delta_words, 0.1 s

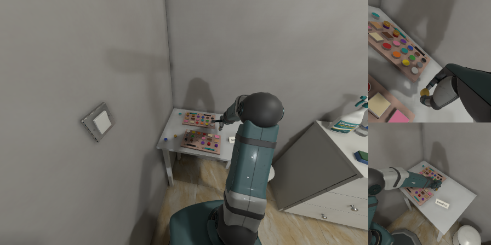R 266 640 631, 0 100 0, 22 0 97, 9, tips 15 29 124, 15 62 125, 7 44 65. Base. Camera 687, 0 68 73, 100 0 0

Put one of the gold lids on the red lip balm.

R left 26 up 15 near 32 ccw 2 close 9t501509498i501491497m500500499 B500500500
